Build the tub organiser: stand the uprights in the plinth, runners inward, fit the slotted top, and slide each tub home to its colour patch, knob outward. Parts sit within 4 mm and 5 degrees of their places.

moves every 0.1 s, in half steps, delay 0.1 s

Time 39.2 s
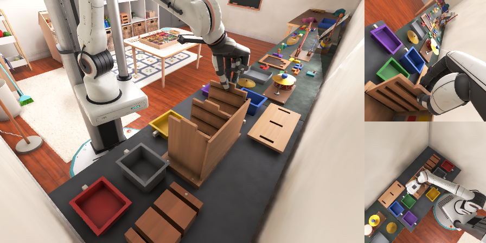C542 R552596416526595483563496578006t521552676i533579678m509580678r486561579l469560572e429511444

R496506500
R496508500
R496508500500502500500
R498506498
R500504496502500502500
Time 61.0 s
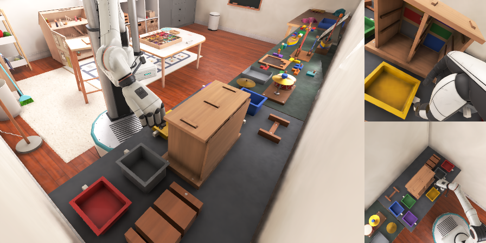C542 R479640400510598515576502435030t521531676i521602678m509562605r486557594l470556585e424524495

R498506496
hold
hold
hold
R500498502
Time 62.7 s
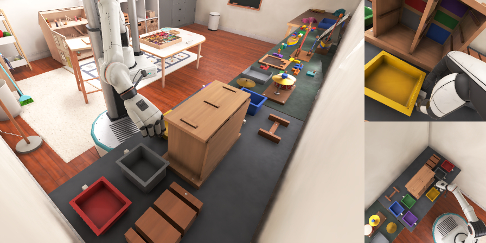C542 R481652402511598514575501434012t522543676i522591678m509562605r486557594l470556585e425526492

R500504502t500506500
Rt500505498i500494498m500500499r500500499l500500499
Rt501512496i502488496m500500496r500500496l500500496
Rt502520493i504481493m500499495l501500496
Ri503482493m500500495r500500496l501501496
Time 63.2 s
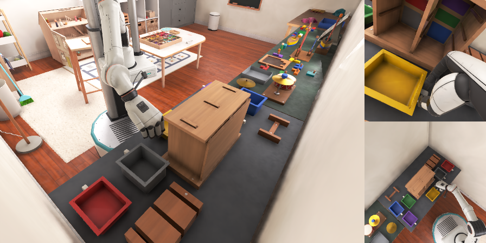C542 R481653402511598514575501434001t522550676i523582677m509562603r486557591l470556582e426527491

Ri503481493m500500495r500500496l501501496
Rm500500496r500500496
Rm500500496r500501496l500501497
Rm500500496r500501496l500501497
Rm500500496r500501496l500501497
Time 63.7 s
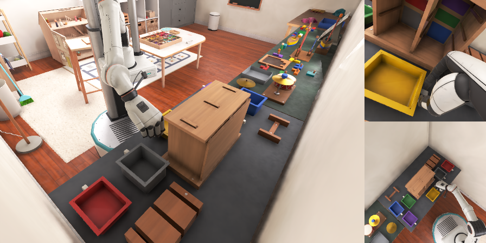C542 R481653402511598514575501434000t522551676i524582677m509562596r486557585l470558576e426527491

R500496502m500500496r499501497l500501497
R500492502
R498480504500502500500m500501497r499502498l500501498
R498464506500506500500
R499440516500516500500
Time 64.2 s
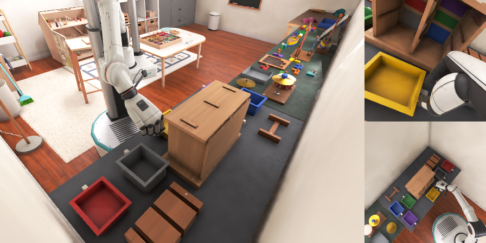C542 R481650402511598514574501433000t522551676i524582677m509563590r486559580l469559573e425526492

R499424528500528500500m500501499r500502499
R498422538500536500500
R500434540502540500500
R498446538502540500500
R499454534502534500500
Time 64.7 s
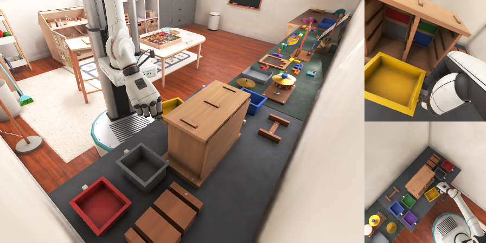C542 R481633410516598510551501414001t522551676i524582677m509564589r486561579l469560572e423515511

R497458532502530500500
R497462530502530500500
R495464530502528500500
R495466528500528500500
R495466528500526500500t503519493
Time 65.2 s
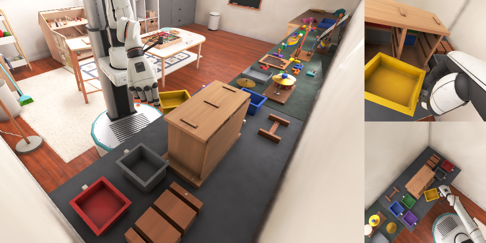C542 R480622418519598506524501403001t522551676i524582677m509564589r486561579l469560572e420510527

R495466530502528500500
R495466532502530500500
R495466532500532500500
R498466538500534500500
R504466546502540498500
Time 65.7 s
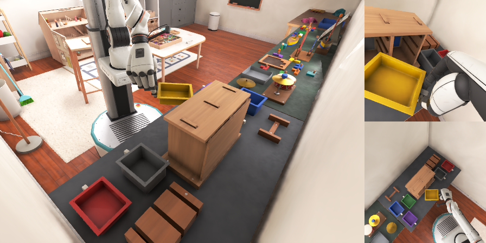C542 R479613426521598500496500400001t522551675i524582677m509564589r486561579l469560572e415508540

R510470550502544498500
R522482553500544500500
R532492547500538500500
R537498528500528500500
R532500509502518500500
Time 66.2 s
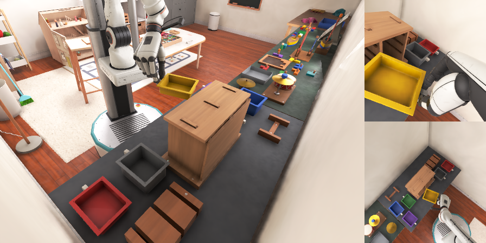C542 R484608438522597490459500409001t522551675i524582677m509564589r486561579l469560572e411508546

R518500503
R504500500
hold
hold
R500498500500500498500
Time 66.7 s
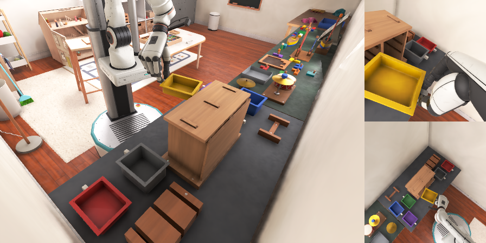C542 R487608438521597490454500411001t522551675i524582677m509564589r486561579l469560572e415508543

hold
R508498494
R519500485498502500500
R525500479498504500500t504519494i502481493
R523500481498504498500
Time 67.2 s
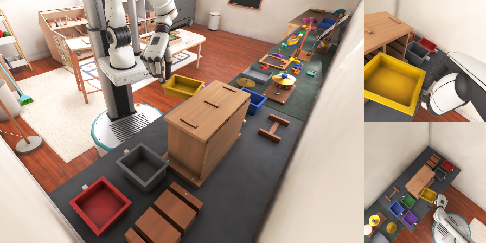C542 R490608436521597489453500412001t522551675i523582677m509564589r486561579l469560572e416508541

R514498489498508498500
R502498496500516500500
R498498500500520500500
R500498500500522500500
R510500502500520500500
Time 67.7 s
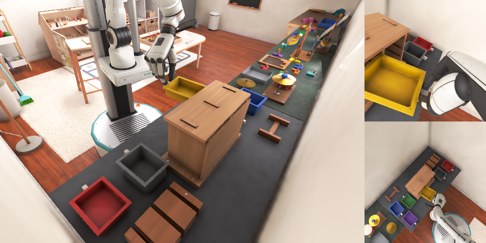C542 R493608434520597486443500418001t521551676i523582677m509564589r486561579l469560572e422509537

R522498503500518500500
R528500501500512500500
R530498499500506500500
R528500495
R526502491500496498500
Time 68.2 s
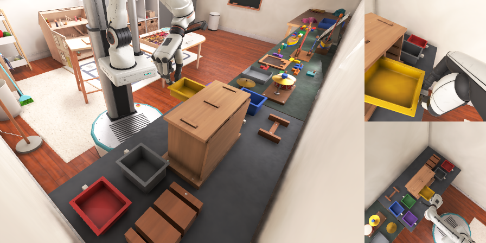C542 R499608434517597484433499425001t521551676i523582677m509564589r486561579l469560572e429510532

R516502493
hold
R498498500
hold
hold
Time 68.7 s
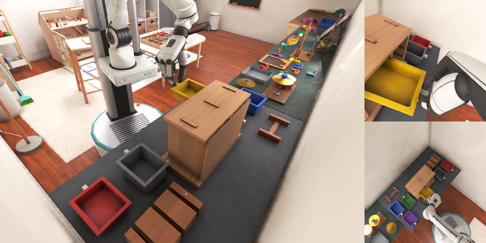C542 R503609433518597484435500424001t522551676i523582677m509564589r486561579l469560572e431511530

hold
hold
R496498500
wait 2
R510502490492500494500
R527506481485498485500t504514496i502485495
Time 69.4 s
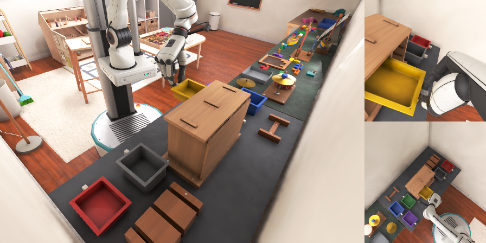C542 R503609432519597484435500424001t522551676i523582677m509564589r486561579l469559572e431511530

R537506476481498479500t504511497i502489496
R539504474479502477500t503509497i501491497
R541504470477502475500t503508498i501492498
R539504468477500473500t502507498i501494498
R537502468477500475500t501506498
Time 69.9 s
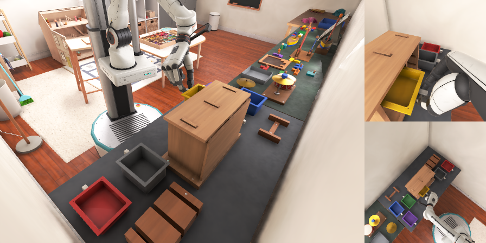C542 R516610423539585465435499424002t523550676i523583678m509564589r486561579l469560572e434512528

R533502471479500477500t501506499i501495499
R531502475483500479500t501505499
R525502481487500483500
R521500483490500490500i500495498m500500501
R515500487l501500501
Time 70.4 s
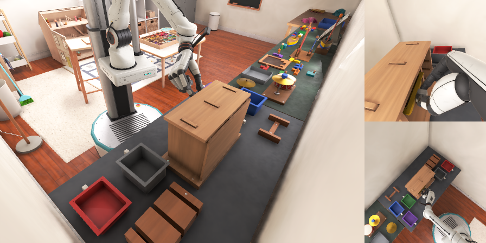C542 R524610416551573455435499424003t523550676i523583678m509564589r486561579l469560572e438514526

R506498492t500505499r500500501
R500498498m500500501
hold
Rl500499501
Rt500503499i500497499
Rt500501500i500499500l501500500
R498496500t500499500i500501500l500501499
Rt500499500i500501500
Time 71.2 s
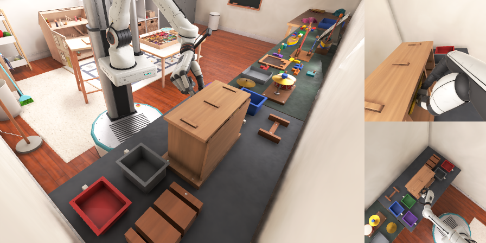C542 R526610415552572454435499424004t523549677i522584678m510564590r486561581l469559573e440514525

R500496498t500498500i500502500
R498496500t500497500i499502500l501500500
R496496502t500494500i499506500m500499502r500499502l501499502
R488492509t499489500i499511500m500497505r500497505l501498505
R481490517t499486500i499515500m500499504r500496506l501497507
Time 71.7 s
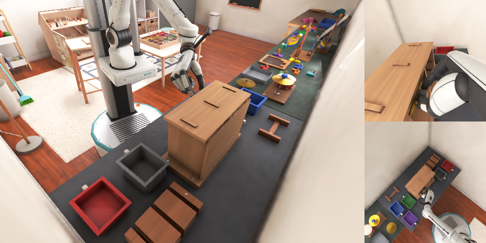C542 R526610415552572454435499424011t522543677i522589678m510563592r486560582l469559574e439514525

R477490535504500500500m499500510r500496505l500499505
R482494553508498502500i500505500m499500508r500498504l500500504
R511508571512496504500m500500503r500500503l500500502
R545524584518494507500m500500503r500500503l501500502
R570534589522496509500r500500503l501500502
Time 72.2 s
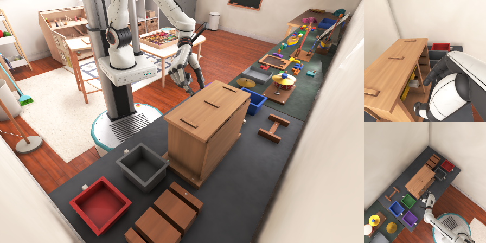C542 R524610429551576460436502423030t521531677i521602678m509562601r486556590l469557581e434512530

R582532589520496511500m500500503
R590532588517498513500m500500502r500501502l500499501
R596530588515500513500l500499501
R601530586513500513500r500501501
R599528584511500512500r500501501l501499501
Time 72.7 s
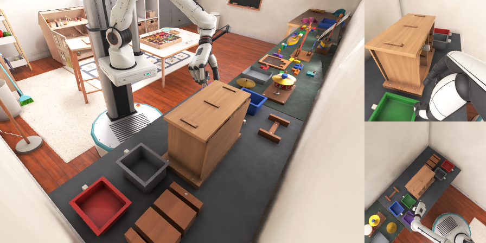C542 R547619453542586472436506424030t521531677i521602678m509561605r486556593l469556584e448516531

R599526586509500514500
R599526586507500514500
R595530586506500512500
R593532582506500510500
R579534565504498508500
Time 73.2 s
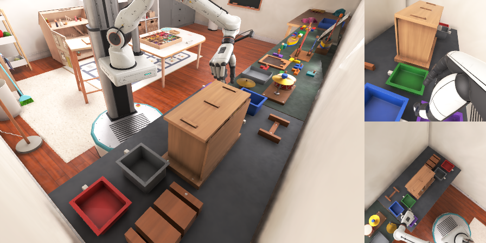C542 R572627476529593476434502425030t521531677i521602678m509561605r486557594l470555585e473532534

R556534542504498506500
R529522521
hold
hold
hold
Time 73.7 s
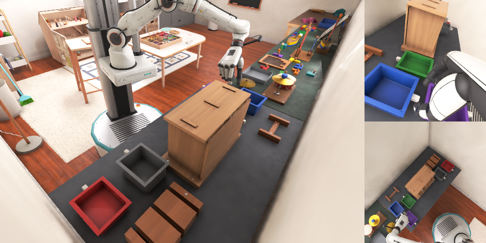C542 R582633484525594478434500425030t521531677i521602678m509561605r486557594l470555585e485546537

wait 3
R500496500
hold
hold
R496498500
hold
R498508498
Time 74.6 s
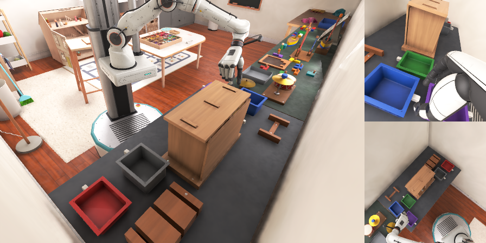C542 R583633484525594478434501425030t521531677i521602678m509561605r486557594l470555585e485546537

R502526494498500500500
R504538492t500506500i500495500
R506536492t500511500i500490500
R506530492t500512500i500489500
R504526494t500511500i501488500
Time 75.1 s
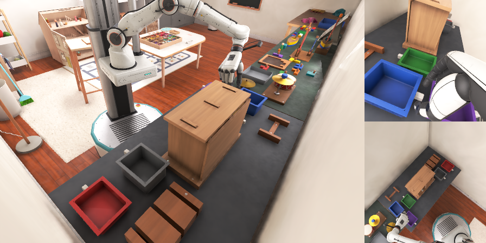C542 R584640483525594478434500425022t522537677i522597678m509561605r486557594l470555585e488550536

R502518496t500510500i501488500
Rt500503500i500495500
Rt500506498i500494498m500500499r500500499l500500499
Rt501514495i502487495m500500496r500500496l500500497
Rt502522492i504479492m500499495l501500496
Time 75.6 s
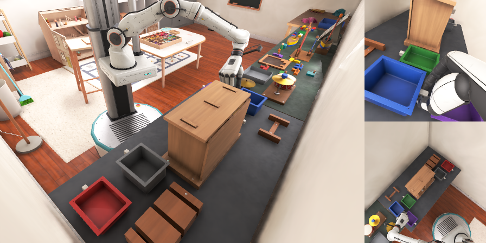C542 R585645482525594478434500425003t522549676i522584678m509561605r486557594l470555585e489552535

Rt502521493i504479493m500500495r500500496l501501496
Rm500500495r500500496l501501496
Rm500500496r500500496l501501496
Rt502521493i502480492m500500496r500501496l500501497
Rm500500496r499501496l500501497
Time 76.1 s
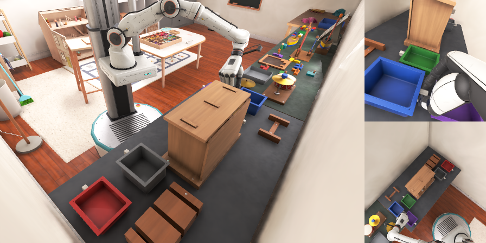C542 R585644482525594478434500425000t522550676i524582678m509561597r486557587l470556578e489552535

Rm500500496r499501496l500501497
Rm500500496r499501496l500501497
R498496500
R498486500m500501497r500502498l500501498
R496474500
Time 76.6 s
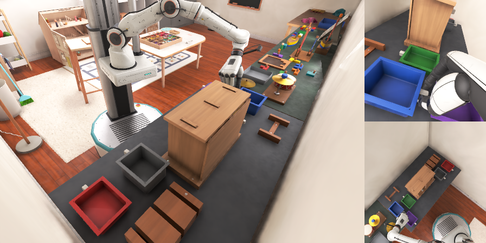C542 R585644482525594478434500425000t521550676i523581677m509562591r486558581l469558573e489552535

R486456501t503521493m500502498r500502499
R472438503
R452426504500502498500
R426432505498504498500
R404448504498506500500
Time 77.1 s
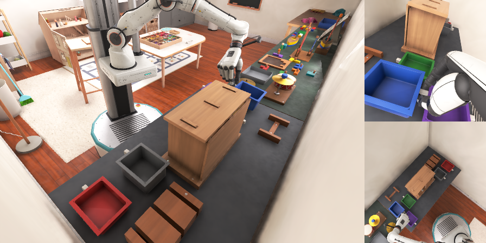C542 R580632482526594478434500425001t521550676i523581677m510564589r486560580l469559572e483542536

R392462506498506500500
R386474503498506500500
R384484497498506500500
R384492489500506500500
R383496481500506502500
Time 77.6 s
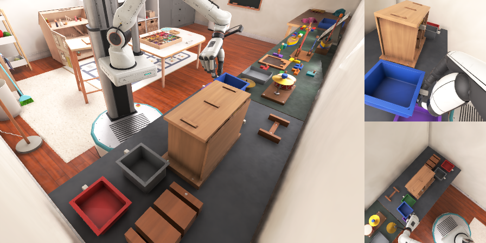C542 R549623482527593475431501428001t521550676i523581677m510564589r486560580l469559572e455519538

R387500473498506502500
R389506465498506500500
R392510458498506500500
R396512452
R396514446498504502500
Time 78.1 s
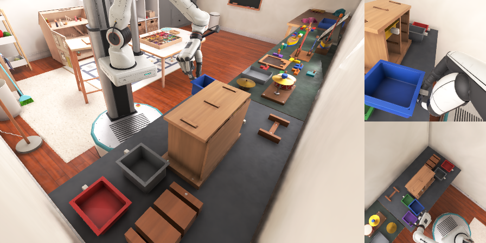C542 R523623474527592473428501430001t521550676i523581677m510564589r486560580l469559572e439512538

R400514440498506500500
R409514434498506500500
R411516428498506502500
R415516424496506500500
R419514419496506500500
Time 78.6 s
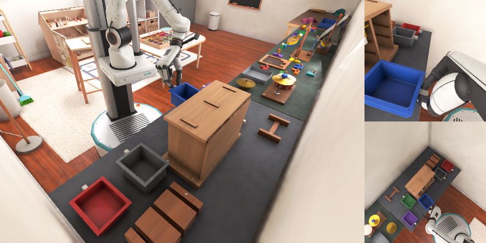C542 R497628457527592472426501433001t521550676i523581677m510564589r486560580l469559572e426509538

R424514413496508500500
R428514411t504521493r499501499
R436514411496506502500
R442512410494506500500
R457510422496506500500
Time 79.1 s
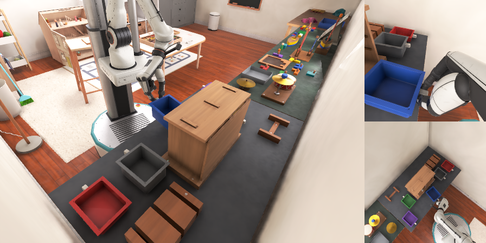C542 R478632434527592470423502436001t522550676i523581677m510564589r485561579l469559572e425510533

R477506437
R492502460496504502500
R499500480
hold
hold
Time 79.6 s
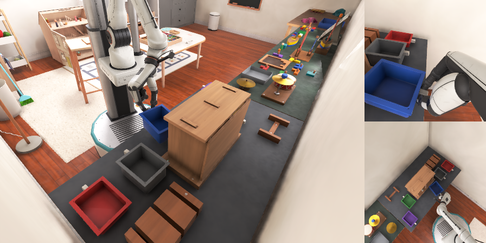C542 R472635420526591469421501438001t522550676i523581677m510564589r485561579l469559572e428511526

hold
hold
hold
R500500502
hold
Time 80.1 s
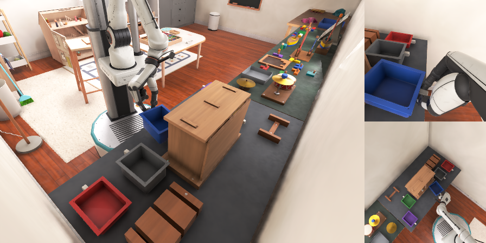C542 R472634420525591468421500439001t522550676i523581677m510564589r485561579l469559572e429511525

hold
hold
R512498492498500498500
R525500483
R527500481
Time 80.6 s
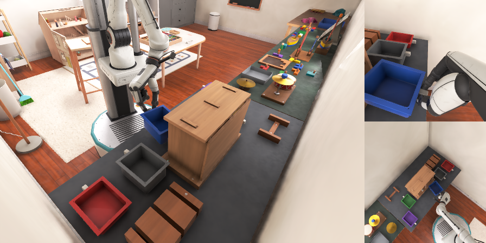C542 R475635418526591467421500439001t522550676i523581677m510564589r485561579l469559572e429512525

R521500485498496500500
R510498492498490500500
R502496498498482498500
R498496500498478498500
R496496500500480500500
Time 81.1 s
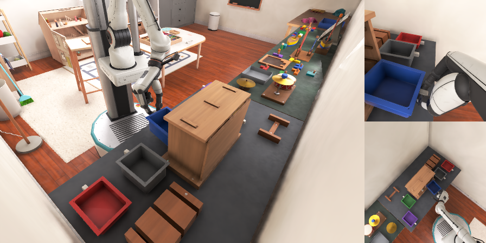C542 R479635416529591469427500431001t522550676i523581677m510564589r485561579l469559572e431513523

R496496488500482500500
R499496476498484498500
R503498470498488498500
R507498472
R513502475500502500500
